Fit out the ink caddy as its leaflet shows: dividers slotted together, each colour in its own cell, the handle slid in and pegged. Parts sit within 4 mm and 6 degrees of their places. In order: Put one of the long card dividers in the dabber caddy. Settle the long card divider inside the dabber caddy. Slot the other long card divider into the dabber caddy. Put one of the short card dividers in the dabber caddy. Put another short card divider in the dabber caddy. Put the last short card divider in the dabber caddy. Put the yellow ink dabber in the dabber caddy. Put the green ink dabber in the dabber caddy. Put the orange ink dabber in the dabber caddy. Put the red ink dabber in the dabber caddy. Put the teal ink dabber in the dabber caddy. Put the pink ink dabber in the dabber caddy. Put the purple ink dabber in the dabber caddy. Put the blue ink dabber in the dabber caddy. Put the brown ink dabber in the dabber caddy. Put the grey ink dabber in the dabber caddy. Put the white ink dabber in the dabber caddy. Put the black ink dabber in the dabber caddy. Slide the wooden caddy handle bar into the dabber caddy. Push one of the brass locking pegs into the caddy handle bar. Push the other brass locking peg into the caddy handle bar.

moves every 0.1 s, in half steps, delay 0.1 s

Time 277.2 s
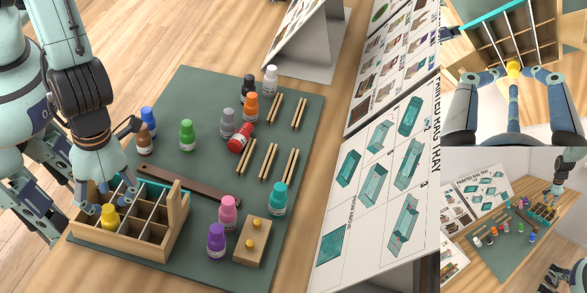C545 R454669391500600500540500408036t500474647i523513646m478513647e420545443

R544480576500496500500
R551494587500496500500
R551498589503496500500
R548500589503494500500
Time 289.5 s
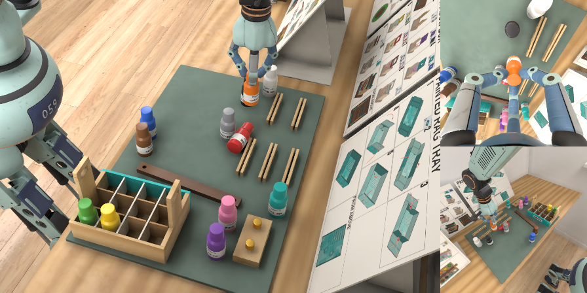C545 R518662466501600500583499445020t500482645i517509645m486509646e443551474

R442484415501510501500
R439498409499510501500
R438500410499510501500
R438500410499510501500
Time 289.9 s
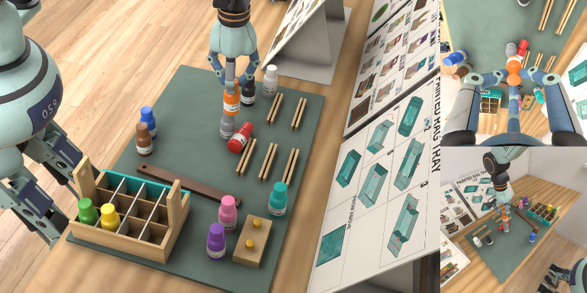C545 R505658448500600500578500438020t500482645i517509645m486509646e436546467

R438500410499508501500
R439500409499508501500
R439500409499510501500
R439500409499510501500
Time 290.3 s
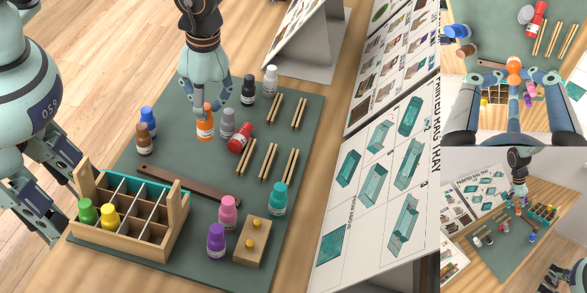C545 R492658428500600500574500433020t500482645i517509645m486509646e430544460

R438500410500510500500
R438500410500510500500
R438498410499508501500
R438500410499508501500
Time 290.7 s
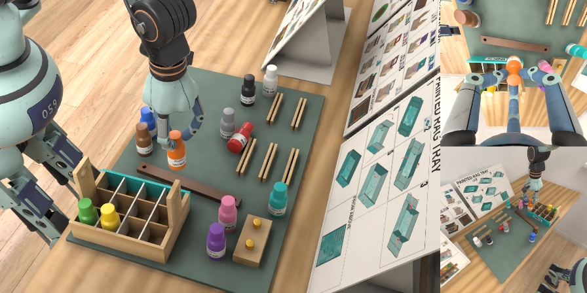C545 R478658408501600501569500428020t500482645i517509645m486509646e425544453

R439504412499510501500
R443518416499510501500
R450532426497510500500
R468538451497508500500
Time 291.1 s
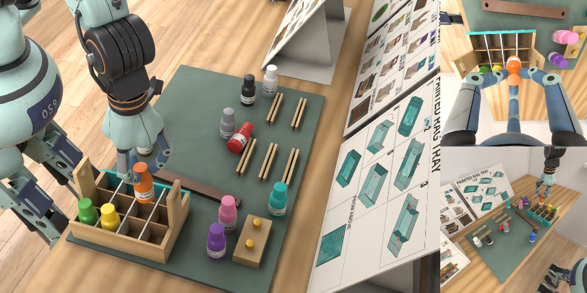C545 R465661390500600501564500423020t500482645i517509645m486509646e423547443

R487536480499506501500
R496522496
hold
hold
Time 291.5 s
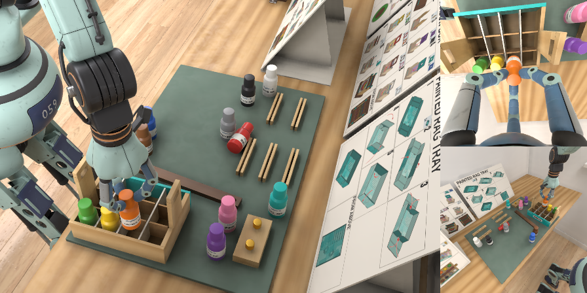C545 R462667385500600500561500421020t500482645i517509645m486509646e424549440

hold
hold
R501512499
R500524497m513491492
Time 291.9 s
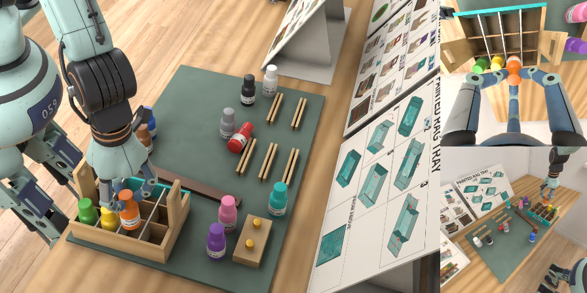C545 R462668385500600500561500421020t500482645i517509645m486509646e424550440

R499542499
R500552500
R500548500
R500536500t500508497i489494495m510493495
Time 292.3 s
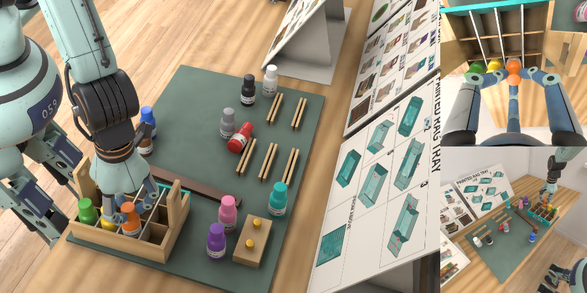C545 R462678385500600500561500421020t500482645i517509645m485508646e427554436

R500520500t500503499i496498499m504498499
R500508500t500499500i501501500m499501500
Rt500497500i503502500m497502500
hold
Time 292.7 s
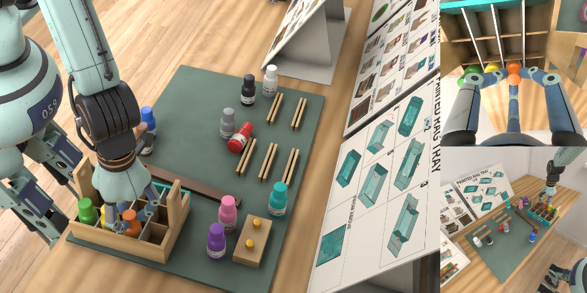C545 R462681385500600500561500421024t500480646i518510646m484510646e428556435

hold
Rm498501500
R500498500t500499500m497501500
R500484500t500498501i501501501
R503466503500498500500t500495501i503502501m496503501
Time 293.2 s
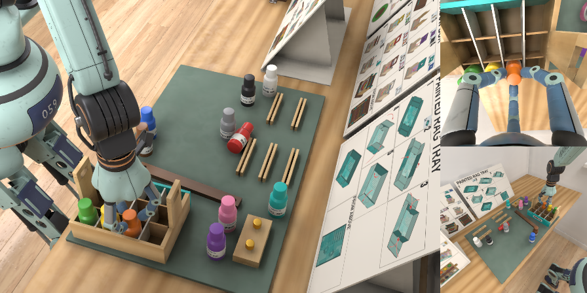C545 R462680385500600500561500421029t500478646i520511646m481511646e428555435

R512446519500490500500
R524436540500482500500
R539452565500478500500
R551478584500478500500m499500500
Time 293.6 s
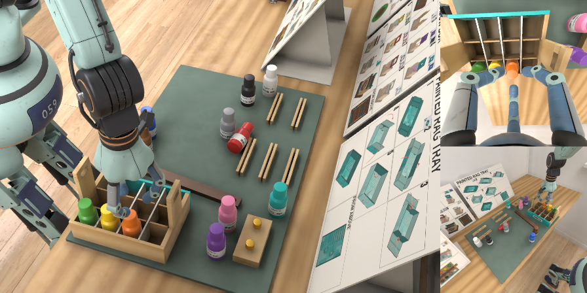C545 R466668391500600500568499427036t500473647i523513647m478513647e426548444

R558494588500480500500
R558498591501480501500
R556500592503480500500
R555500591501482499500
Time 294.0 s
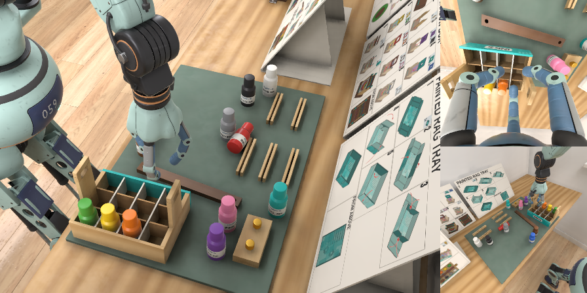C545 R478667410500600499579500438037t500473647i523513647m477513647e429546453

R556500590501482499500
R558500591501480499500
R556500592500480500500
R555500591500482500500
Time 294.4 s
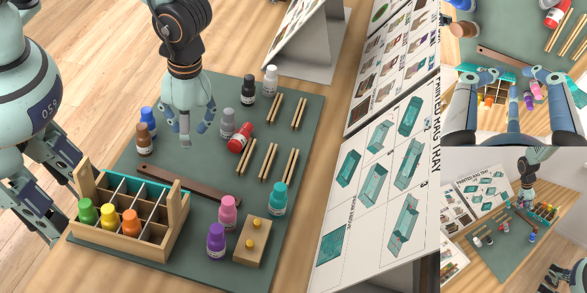C545 R490667430500600499587500450037t500473647i523513647m477513647e434546461

R556500592503482500500
R555504588503480500500
R551520584501478499500
R544534574501478499500
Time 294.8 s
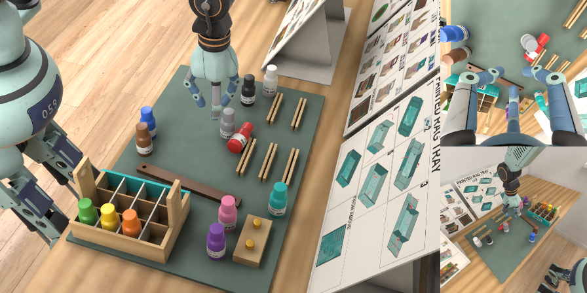C545 R502668450500600499593500464037t500473647i523513647m477513647e440549468

R530540546501484499500
R512536519501490499500
R504520504
hold
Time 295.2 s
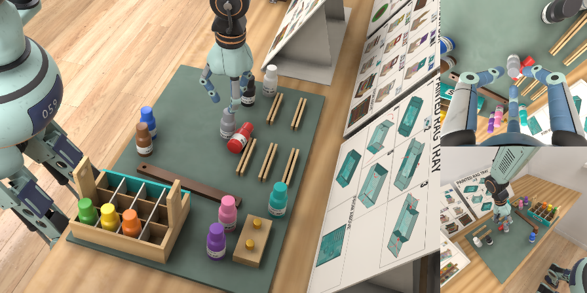C545 R508675458500600500596500474037t500473647i523513647m477513647e445553470

hold
R499500499
hold
hold
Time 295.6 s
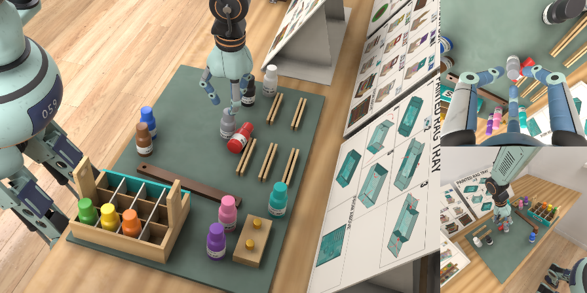C545 R508676458500600500597500474037t500473647i523513647m477513647e445554470

hold
R500514494
R502528490t500501500i499500500m501499500
R502530493t500505498i495497498m506497498
R500524497t500505500i496498500m505497500
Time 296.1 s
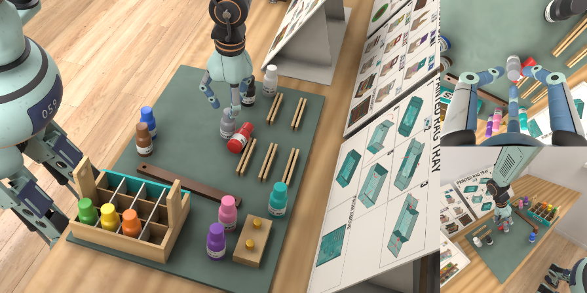C545 R508679457500600500597500474036t500474647i522513647m477513647e448556469

R500514500t500505500i496498500
Rt500503501i497498501m503498501
R499502501t500501500i499500500m501500500
Rt500505498i494496497m507496497
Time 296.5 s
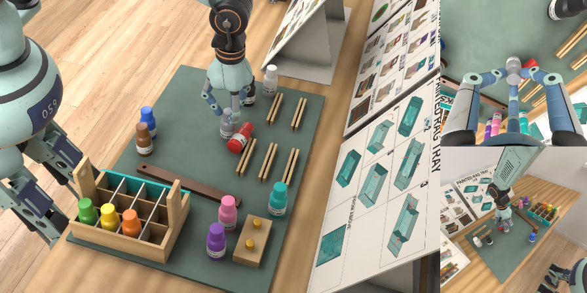C545 R508682457500600500597500474025t500479647i518511647m482510647e448557469

R500500500t500510496i488493494m512493494
Rt500507497i491495496m509494496
R500498500t500508497i490494495m510494495
R496492501i490494495m511494495
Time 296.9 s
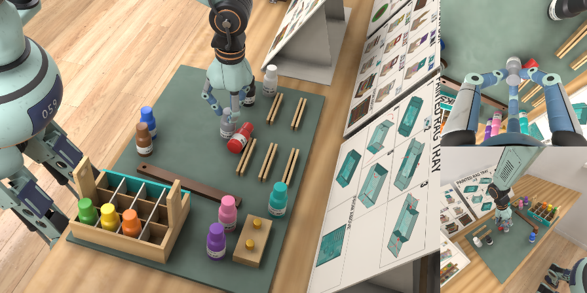C545 R508682457500600500597500474021t500481646i516510646m484509646e448557469

R490488504t500509496i489494495
R474490508m511494494
R456494514m511493494
R446496518i488493494
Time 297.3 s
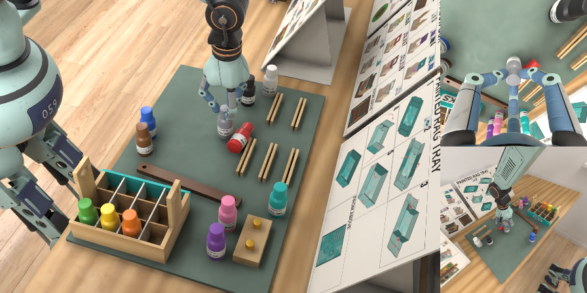C545 R504680458500600500597500474021t500481646i516509646m485509646e445553470

R444496519t500509496m512493494
R454502515
R466506510t500510496
R483510505m513492493
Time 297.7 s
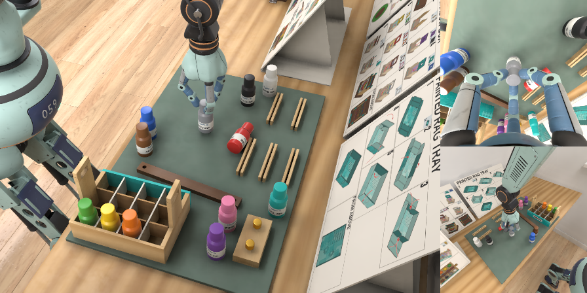C545 R493680462501600500597499474021t500481646i516509646m485509646e440549471

R494512503i487492493
Rt500511495
R500502500i486492493
Rm514492493
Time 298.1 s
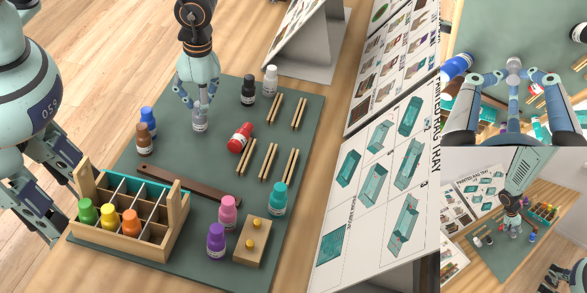C545 R491682462500600500597500474020t500481646i516509646m485509646e441549471

Rm514491492
Rt500512495
hold
Rt500509496i489494495m511494494
Rt500503498i496498498m504498498
Rt500499500i501500500m499500500
Rt500497500i503501500m497501500
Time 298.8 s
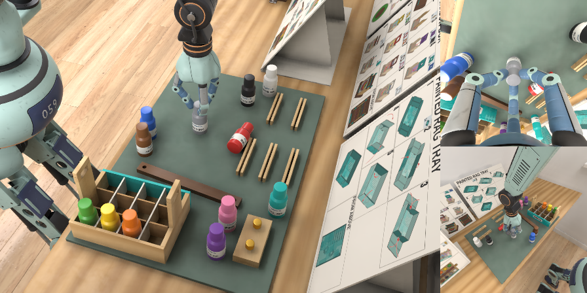C545 R491682462500600500597500474022t500481646i516510646m484509646e441549471

Rt500496500i503502500m497502500
hold
Rm498502500
Rt500499500i501501500m498501500
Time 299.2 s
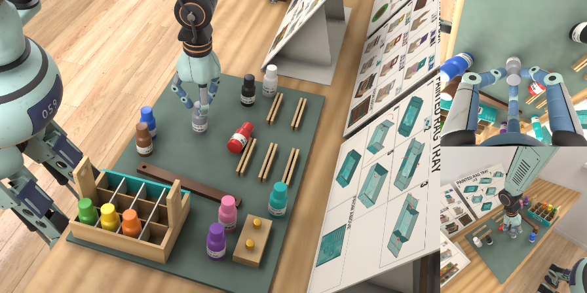C545 R491682462500600500597500474030t500477646i519512646m481511646e441549471

R500498500t500499500i502501500m498501500
R500484500
R503466500500498500500t500494501i505503501m495503501
R518444499500490500500
R542432499500484500500m496502500
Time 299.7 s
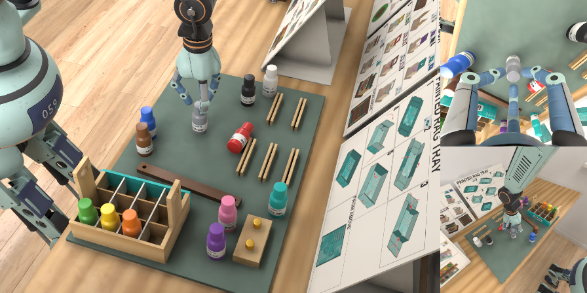C545 R492677462500600500597500475036t500473646i522513646m478513646e437546472

R571454500499480501500i502501500
R595486499499480501500
R603512499500480500500
R595530499500480500500
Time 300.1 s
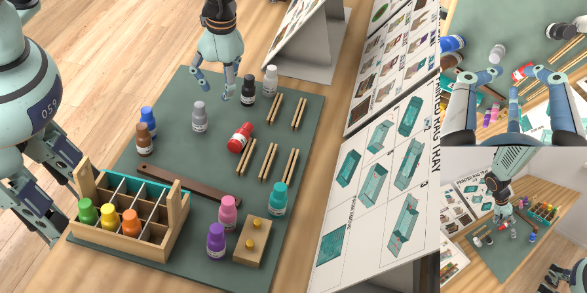C545 R509669462500600500599500490042t500471647i525515647m475514646e445553472

R559560499500480500500
R524584499500482497500
R506574500500486497500
R500550500
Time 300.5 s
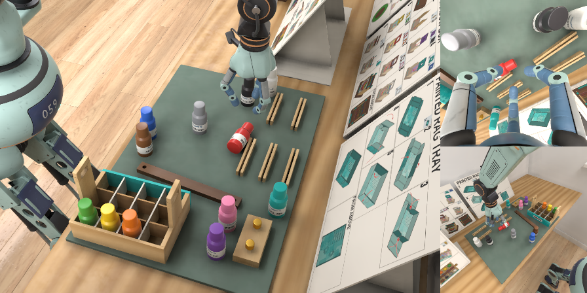C545 R520680462499600500600501502042t500471647i525515647m475514646e454563472

R500524500499496499500
hold
hold
hold
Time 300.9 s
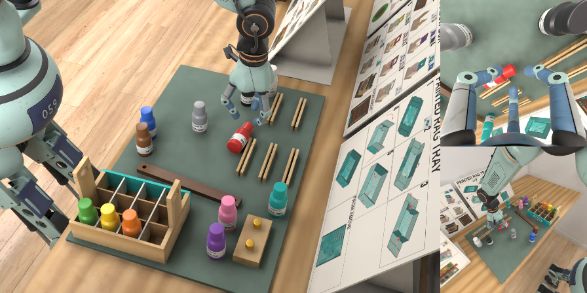C545 R520687462500600499600500507042t500471647i525515647m475514646e456566471

hold
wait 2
R500512500
R500524500
R501530499
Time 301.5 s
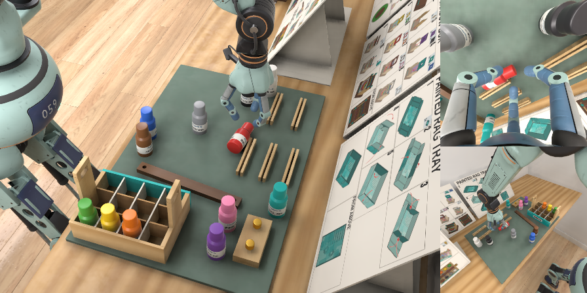C545 R520690462500600499600500507042t500471647i525515647m475514646e457568471

R501530499501502499500
R500528500
R500522500500500500500
R500514500
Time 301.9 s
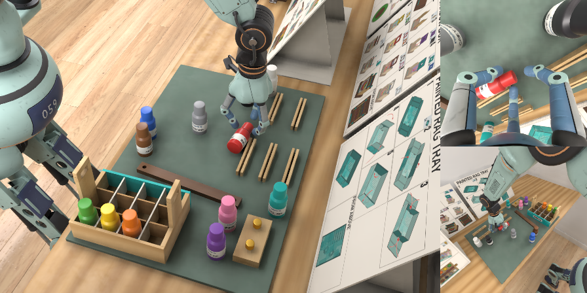C545 R520695462500600500600500506042t500471647i525515647m475514646e460571471

hold
hold
Rt500507500i495497500m505497500
Rt500503500i498499500m501499500
Rt500503499i497498499m503498499
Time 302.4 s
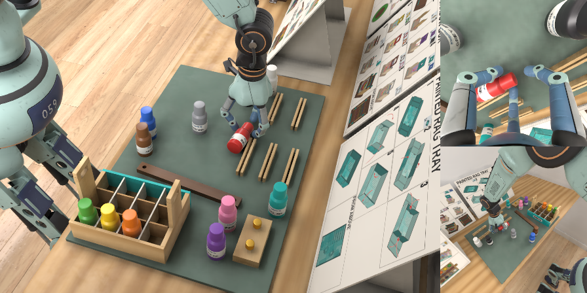C545 R520696462500600500600500506038t500474647i523514647m477513646e460571471

Rt500506500i496497500m504498500
Rt500505500
Rt500505500
Rt500500499i496498500m499500500
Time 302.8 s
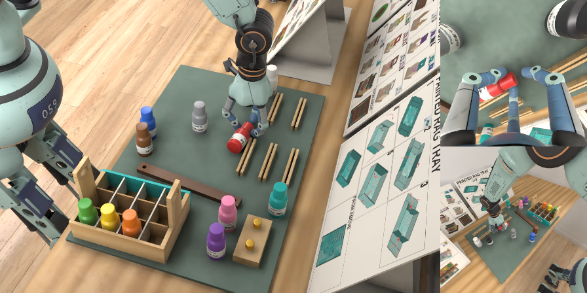C545 R520696462500600500600500506030t500478647i520511647m479512647e460571471

Rt500503499i498499499m503498499
hold
hold
R499492499
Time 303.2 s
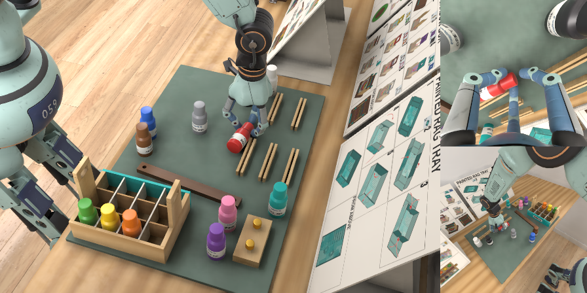C545 R520696462500600500600500506027t500479647i517510646m480512647e460571471

R497482497
R494476497m503497499
R494476497
R494474497
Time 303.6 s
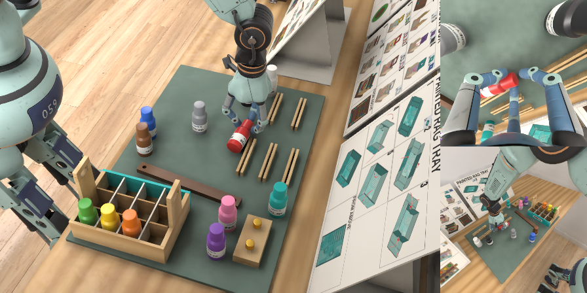C545 R519692461500600500600500506027t500479647i517510646m480513647e458568470

R494476497
R494474497
R494474497
R494474497
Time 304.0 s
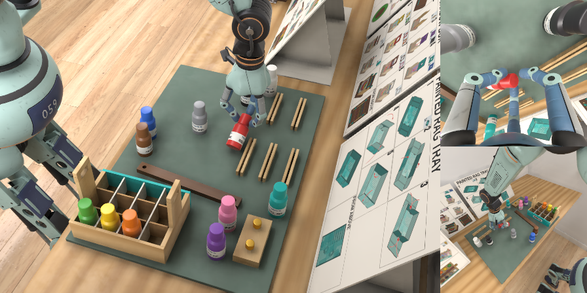C545 R518687461500600500600500506027t500479647i517510646m480513647e455564470

R494476497
R494478497
R497480497
R499488499
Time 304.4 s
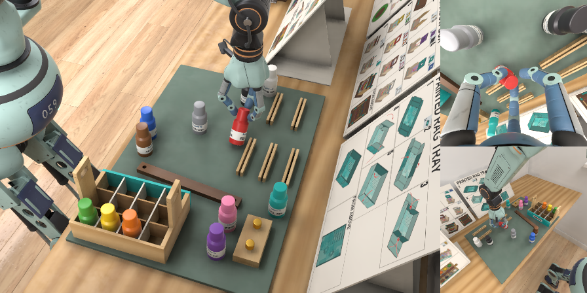C545 R517682460500600500600500506027t500479647i517510646m481513647e452561470

hold
hold
hold
hold
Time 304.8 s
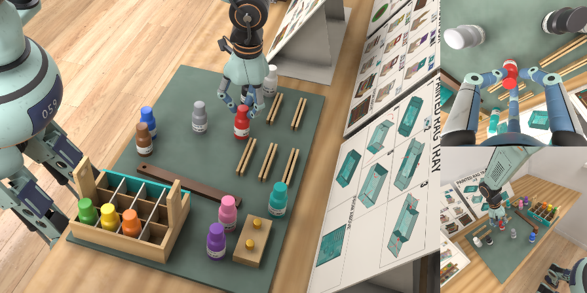C545 R517681460500600500600500506026t500479647i517510646m481512647e452561470

hold
hold
R499500496503500503500t500505498i496498498m505494497
R499502493504500504500t500506498i495497498
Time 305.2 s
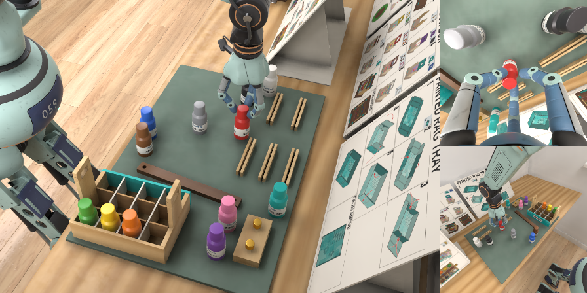C545 R517681460500600500600500506026t500479647i517510646m481512647e452561470

Rm506493497
Rt500506498
R500500500
hold
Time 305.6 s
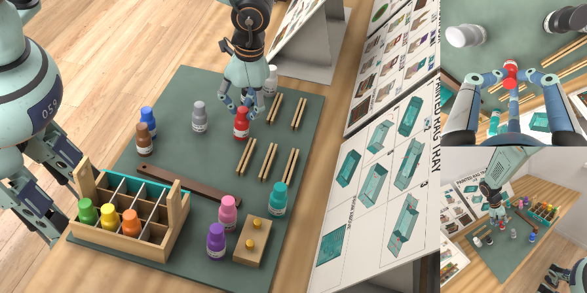C545 R516681459498600502600502506022t500480647i512507644m481512646e453562470

hold
R500502500
R500504500
R500506500
R500508500
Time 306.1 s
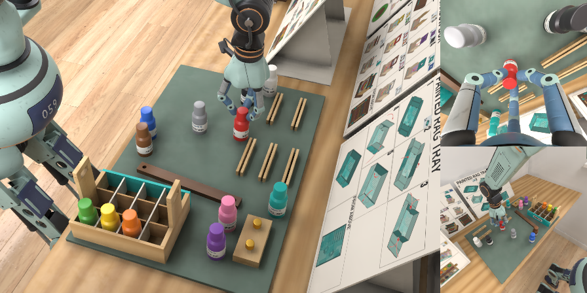C545 R516682459498600502600502506022t500480647i512507644m481512646e453562469

R500508500
R500506500
R500498500
R500498500
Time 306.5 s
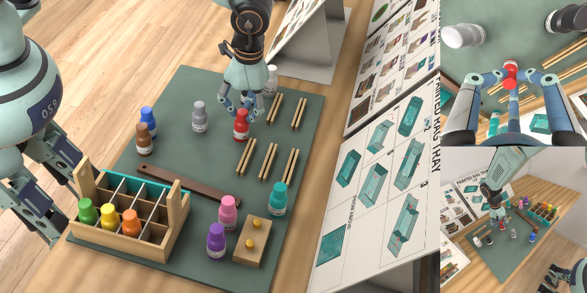C545 R516683459498600502600502506022t500480647i512507644m481512646e453563469

hold
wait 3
Rt500503499m503496499
Rt500499500m501500500
Rt500498500i502501500m498501500
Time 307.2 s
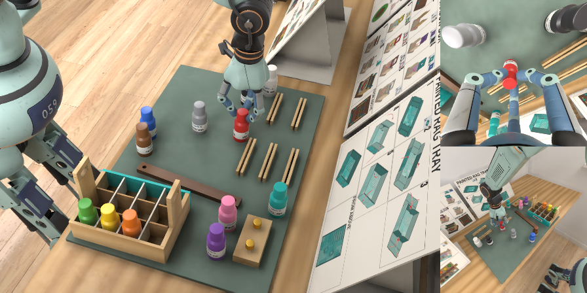C545 R516683459498600502600502506023t500479647i512507644m481512647e453563469

Rt500496500i504502500m496502500
Rt500490499i510506501m491504499
Ri511506502m492504500
Rt500494500i509505502m496501500
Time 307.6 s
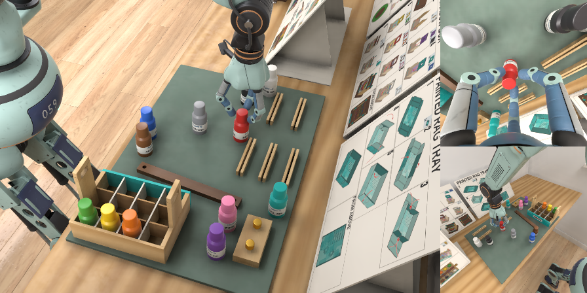C545 R516683459498600502600502506039t500471646i520511645m474516646e453563469

Rt500499500i506503502
R500496500i503502501m501499500
R500490500
R500482500499500499500i501501500
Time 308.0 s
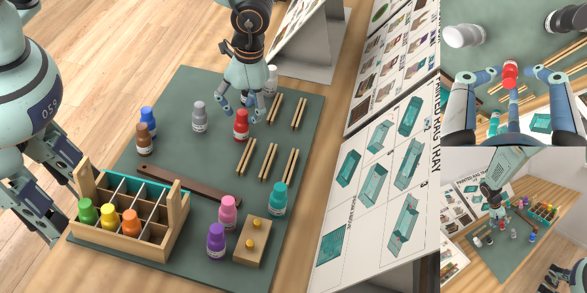C545 R516682459498600502600502506044t500469646i525515646m473515647e453562469

R500478500497500497500
R499478501
R499480501499500499500
R500486500
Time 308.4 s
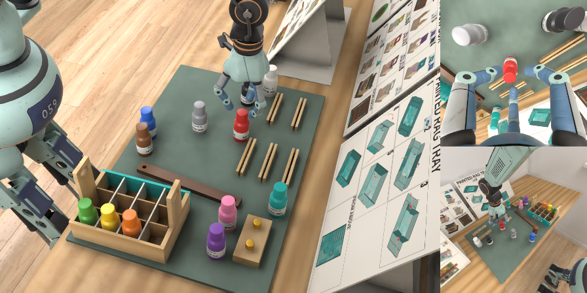C545 R516677459500600500600500506045t500470646i526515646m474515647e450559470

hold
hold
hold
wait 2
R499498496500496500500
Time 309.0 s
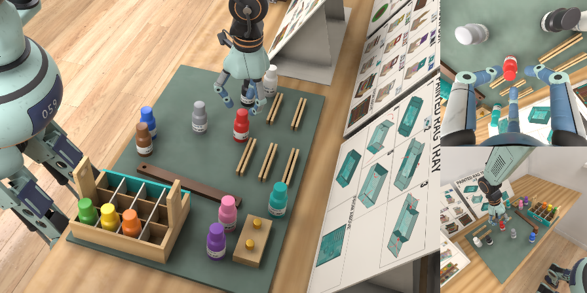C545 R516676459500600500600500506045t500470646i526515646m474515647e450559470

R497496491500494500500t500504500i497498500m503498500
R495496489500492500500t500503499i496498499m504497499
R496498487500490500500t500503500i498499500m503498500
Rt500502499i497498499m503498499
